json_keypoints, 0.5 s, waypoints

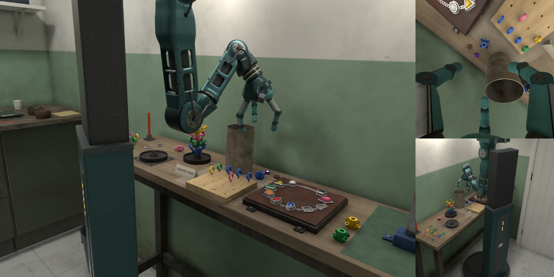R 373 23 1033, 16 10 -98, -56 83 0, 96, tips 0 -56 153, 49 28 153, -49 28 153. Base. Camera -209 -783 1254, 43 86 -27, 90 -44 3
{"arm": {"points": [354.2, 10.6, 1151.0, 405.4, -25.1, 1033.3, 341.1, 70.8, 1033.0], "thumb": [0.0, -55.8, 152.8], "index": [48.8, 28.2, 152.6], "middle": [-48.5, 28.0, 152.7]}, "base": [0.0, 0.0, 0.000]}

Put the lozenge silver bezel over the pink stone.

{"arm": {"points": [286.5, 153.5, 1154.4, 382.4, 123.2, 1048.0, 236.5, 203.0, 1026.1], "thumb": [0.0, -83.4, 153.1], "index": [72.7, 41.7, 152.0], "middle": [-72.6, 41.8, 152.7]}}
